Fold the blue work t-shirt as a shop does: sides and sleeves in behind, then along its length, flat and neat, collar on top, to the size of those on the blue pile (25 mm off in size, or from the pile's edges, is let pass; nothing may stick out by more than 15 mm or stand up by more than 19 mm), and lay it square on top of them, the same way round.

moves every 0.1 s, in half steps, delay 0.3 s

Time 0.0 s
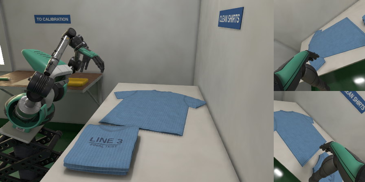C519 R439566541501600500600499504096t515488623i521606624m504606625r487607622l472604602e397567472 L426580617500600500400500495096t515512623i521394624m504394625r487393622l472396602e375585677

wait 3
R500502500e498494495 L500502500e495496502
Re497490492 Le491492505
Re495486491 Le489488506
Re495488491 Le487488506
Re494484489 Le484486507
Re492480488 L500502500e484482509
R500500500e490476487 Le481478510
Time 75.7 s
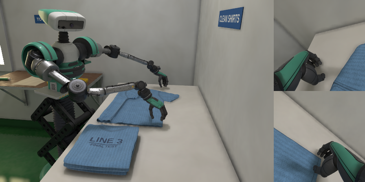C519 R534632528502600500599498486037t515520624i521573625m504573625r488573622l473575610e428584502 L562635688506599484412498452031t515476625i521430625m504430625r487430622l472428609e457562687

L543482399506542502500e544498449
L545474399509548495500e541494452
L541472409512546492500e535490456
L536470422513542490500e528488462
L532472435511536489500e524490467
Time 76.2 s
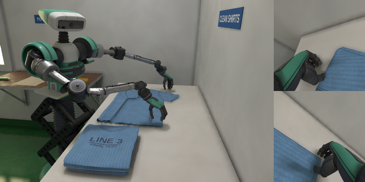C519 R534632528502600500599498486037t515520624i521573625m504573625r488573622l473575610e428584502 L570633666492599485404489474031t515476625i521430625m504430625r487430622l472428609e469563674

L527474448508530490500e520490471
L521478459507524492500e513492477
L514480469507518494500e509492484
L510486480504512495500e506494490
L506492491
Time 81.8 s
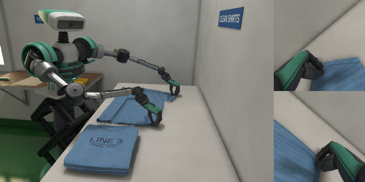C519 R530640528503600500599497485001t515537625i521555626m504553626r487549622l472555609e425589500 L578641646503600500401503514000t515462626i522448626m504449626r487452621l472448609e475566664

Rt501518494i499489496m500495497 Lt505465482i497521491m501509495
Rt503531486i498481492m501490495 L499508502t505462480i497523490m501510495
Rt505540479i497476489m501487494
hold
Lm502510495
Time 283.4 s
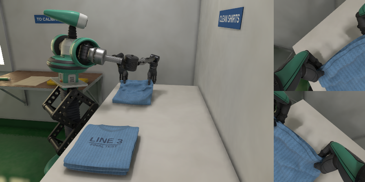C519 R528623666487590459501541591006t515529626i522548625m504551627r487548622l472549609e493566592 L478624678501591458475459412001t516466625i522450626m502451627r488453622l472451609e401583724

L498498499
hold
hold
L500500500
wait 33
R501492498503498499500 L498492499502502501500
R501486498504498500500 L499486497504502500500e509482506
R500482496507500499500 L500480496507500499500e510474506
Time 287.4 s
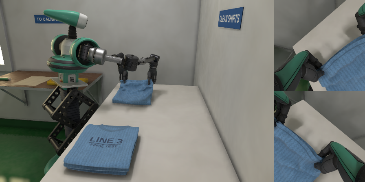C519 R528623666487590459501541591006t515529626i522548625m504551627r487548622l472549609e493566592 L478624678501591458475459412001t516466625i522450626m502451627r488453622l472451609e401583724

R500482496509500499500 L498480495507500499500e511472504
R499478497509500499500 L498476495509500499500e512472503
R499478497509500499500 L497476497509500499500e514472501
R499476497510500497500 L500474496509500499500e515470500
R500474496512500498500 L500470496512500498500e516466498
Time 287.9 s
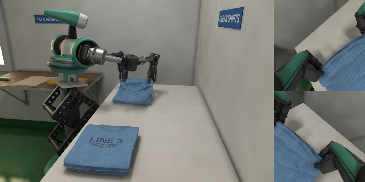C519 R528619665488593465501535594006t515529626i522549625m504551627r487548622l472549609e493565588 L478619677501593463474465410001t516466625i522450626m502451627r488453622l472451609e404577724

R500472496512500498500 L498468495512500498500e518458499
R500472496512500498500 L498468495512500498500e518452499
R499468497513500499500 L498468495513500499500e519448497
R501466496513500499500 L498464495513500499500e519444495
R499468497513500499500 L498462495513500499500e518442492
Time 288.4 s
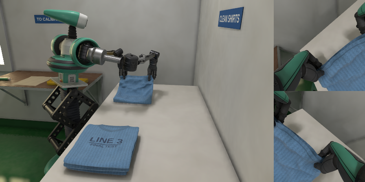C519 R528612665490596474501526597006t515529626i522549625m504551627r487548622l472549609e493564582 L478612676503596472474474407001t516466625i522450626m502451627r488453622l472451609e408567724

R501464498514500497500 L500462496515500500500e515442489
R499462497516500498500 L500460496516500498500e514440486
R499462497516500498500 L498460495516500498500e512438486
R499462497516500498500 L497458497516502498500e511438483
R500460500516500498500 L499458497516502498500e508436480
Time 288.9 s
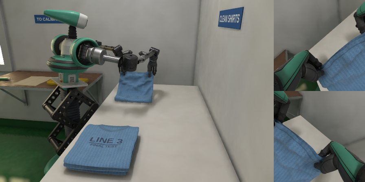C519 R528603665492599487502513599006t515529626i522549625m504551627r487548622l472549609e492562576 L478602675504599485474487404001t516466625i522450626m502451627r488453622l472451609e413552722

R501460498516502498500 L500458500516502498500e504436480
R499458497518502499500 L499456497516502498500e503438475
R499458497519502497500 L498456499518502499500e501440475
R499458497517502496500 L498456499519502497500e501452475
R499460497516504498500 L499456502517504496500e499464482
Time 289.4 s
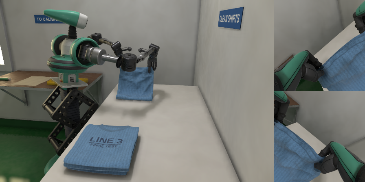C519 R528593665494600502503498600005t515529626i522549625m504551627r487548622l472549609e490560569 L478591675506600500472501404001t516466625i522449626m502451627r488453622l472451609e415536717

R498458499516504498500 L499454504516504498500
R498462499516504498500 L498458506516504498500
R498458499517504496500 L500456504517504496500
R499460497517506496500 L499460504514506497500
R497462497514506497500e491486479 L499460504514506497500
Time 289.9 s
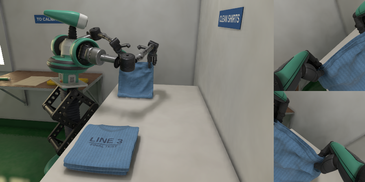C519 R528583665497598517505483598005t515529626i522549625m504551627r487548622l472549609e488559563 L477580676509599515469517406000t516465625i522449626m502451627r488453622l472451609e414526712

R496464499512506498500 L500462506514506497500
R496464499512506498500 L500462506512506496500
R496466499512506498500 L501466509510508497500
R499466497510508496500 L500466511510508497500e480466501
R496468499510508496500 L499468514510508497500e474452494
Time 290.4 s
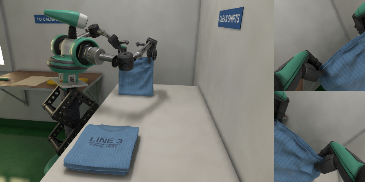C519 R527573665500596529510471595005t515529626i522549625m504551627r487548622l472549609e486557558 L477570678513596526465529411000t516465625i522449626m502451627r488453622l472451609e413520710

R494468498510510497500 L499468514510508497500e471448493
R494470498510510497500 L501470513510510497500e471452493
R496472499508510497500t502523493 L501472513508510497500e470458494
R496476499508510497500 L500474515508510497500e473470502
R496476500507510499500 L500476515507510499500e479482509
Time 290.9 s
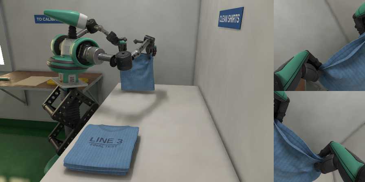C519 R526565665506592538516462591005t515529625i522549625m504551627r487548622l472549609e484555554 L478561681517593533459538417000t516465625i522449626m502451627r488453622l472451609e407509709

R496478500505508498500 L501476513505510498500e482488512
R496480499505508498500 L501478513503508497500
R494482498505508498500 L500482511503508497500
R496484499503508497500 L501482509505508498500
R496486500503506497500 L503484510505506498500
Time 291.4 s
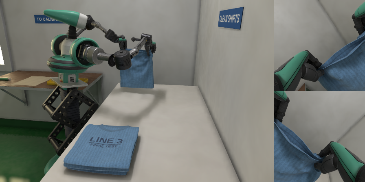C519 R525559665511590542523456587005t515530625i522549625m504551627r487548622l472549609e482553551 L478555685523590537453543423000t517465625i522449626m502451627r488453622l472451609e401504711

R497486501503506499500 L501488509503506499500
R498490499 L500492506
R498496499
hold
hold
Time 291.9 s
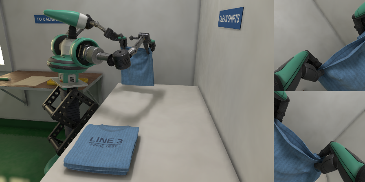C519 R525556665514589544527454584005t515530625i522549625m504551627r487548622l472549609e482552550 L479552687526589538449546427000t517465625i522449626m502451627r488453622l472451609e398503713

hold
hold
hold
hold
hold
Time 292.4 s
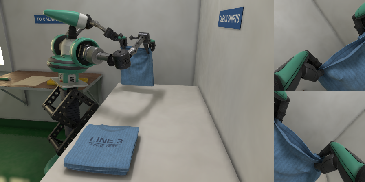C519 R525556665514589544527454584005t515530625i522549625m504551627r487548622l472549609e482552550 L479552687526589538449546427000t517465625i522449626m502451627r488453622l472451609e398503713

hold
hold
hold
hold
hold
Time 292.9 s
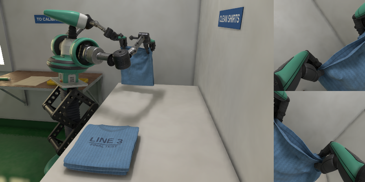C519 R525556665514589544527454584005t515530625i522549625m504551627r487548622l472549609e482552550 L479552687526589538449546427000t517465625i522449626m502451627r488453622l472451609e398503713

hold
hold
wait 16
R497498501500504500500 L500498506500502500500
R496496505500506500500 L501496513500506500500
R495496507501508498500 L501496520500508500500
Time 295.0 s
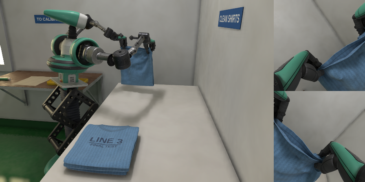C519 R525556665514589544527454584005t515530625i522549625m504551627r487548622l472549609e482552550 L479552687526589538449546427000t517465625i522449626m502451627r488453622l472451609e398503713

R493496508501508498500 L500496522500510500500
R493496506500510500500 L502496522500510500500
R493496506499512502500 L501494524500510500500
R493496508498512499500 L502494527500512500500
R490494509498512499500 L504494527500514500500
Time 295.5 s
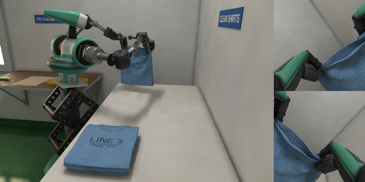C519 R524555666518589543533454582005t514530625i522549625m504551627r487548622l472549609e482552550 L480551692528589536444546431000t517465625i522449626m502451627r488453622l472451609e394503718

R489494511500514500500 L505496530500514500500e469502529
R489494511500516500500 L504494532498514499500
R489496511500516500500 L504492532498516499500
R487494512498516499500 L506494535500518500500
R486494514498518499500 L507494537500518500500
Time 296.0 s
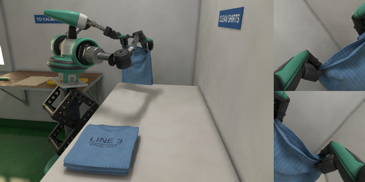C519 R522554668522589540543454578005t514530625i522549625m504551627r487548622l472549609e483552552 L481550699532589532436545438000t517465625i522449626m502451627r488453622l472451609e387504726

R485494516500518500500 L507494537500518500500
R486496514500520500500 L507494537498518499500
R483494515500520500500 L509494538498518499500
R481494516500520500500 L510492539500520500500
R481496516500520500500 L510494539500520500500e467516523
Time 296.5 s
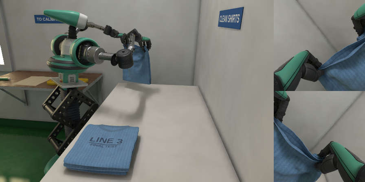C519 R518553672528589536555455570005t514530625i522548625m504551627r487548622l472549609e486553558 L483548709537589526427545449000t517465625i522449626m502451627r488453622l472451609e378509735

R481496516498522499500 L510494539498520499500e468516522
R480496518498522499500 L510494539498522499500e470520520
R479496520499522502500e517492548 L510496539500522500500e473522519
R479498520499522502500 L512496539501522498500e478522517
R477496519500522500500 L513494538500522500500
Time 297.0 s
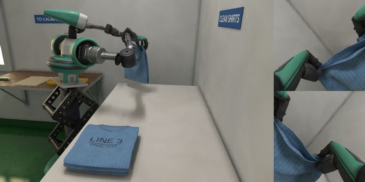C519 R514552676535589530567455558005t513530625i522548625m504551627r487548622l472549609e491553568 L486547719540590518419544463000t517465625i522449626m502451627r488453622l472451609e370514741

R477498521498520499500 L514496536500522500500
R477498521497520501500 L512496535498520499500
R477498521499522502500 L513496533498520499500
R476500523500522500500 L514496534500522500500
R476498523500522500500 L514496534500522500500
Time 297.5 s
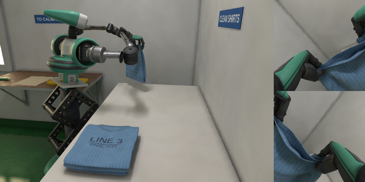C519 R508552681539590522578455545005t513529625i522548625m504551627r487548622l472549609e494551582 L489547728543590510413544479000t518465625i522449626m502452626r488453622l472451609e366519744

R476498523498522499500 L513496531500520500500
R477498521500520500500 L512494529501520498500
R478498522500520500500 L512496529501520498500
R478498522499520502500e492474553 L513498527500518500500e516520504
R474500526499518502500e490440541 L514498525502518501500e516518502
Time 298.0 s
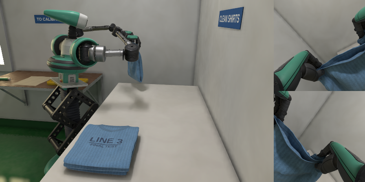C519 R502552686542590514585455529005t512529625i522548625m504551627r487548622l472549609e494549599 L493546736544590502410544496000t518464624i522449626m502452626r488453622l472451609e367524746

R478498523500516500500e486412525 L513496522500518500500
R480498518500516500500t505525492i497489495e480414524 L511498522500518500500e513516499
R483496517500516500500t505529490i497488494m501490494e476428527 L510496519500516500500e523524501
R483498517499516502500t506532488i498486493m501489494e474440533 L510496517503516499500e524524499
R484500517499516502500t506530489i499487494e473452535 L510500519500514500500
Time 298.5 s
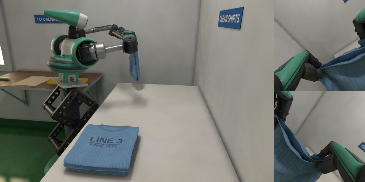C519 R497552692543590507589456514005t512529625i521548625m504551627r487548622l472549609e491534609 L496546743543590494411544511000t518464624i522449626m502453626r488453622l472451609e372529747

R484496517500514500500t506532488i497487494e474454528 L509496516500512500500
R485498516500512500500t506529489e474462528 L507500514500512500500
R486496514500510500500t506524492i500488495m499491495e477470525 L507496509501512498500
R487500512499510502500t506522493e478480528 L507498509500510500500
R487498512500510500500i498489495e478478523 L505496509500508500500
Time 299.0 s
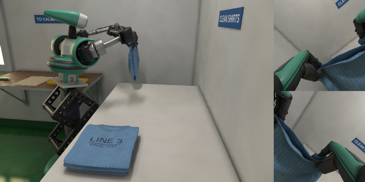C519 R493551696544590501590456502005t511530625i520549625m505551627r487549623l472549609e484521617 L499545747542590489413543523000t518464624i522449626m502453626r488453622l472451609e378534746

R489500511500508500500e481484520 L503502508500508500500
Ri497490496e489490511 L502498505
hold
Ri499488495
hold
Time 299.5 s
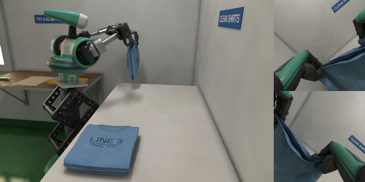C519 R490552699543590498590457495005t512531625i521550626m502551627r487548622l472549609e479517622 L500545749541590485415544529000t518464624i522449626m502453626r488453622l472451609e383536745

hold
hold
hold
L497498501
hold
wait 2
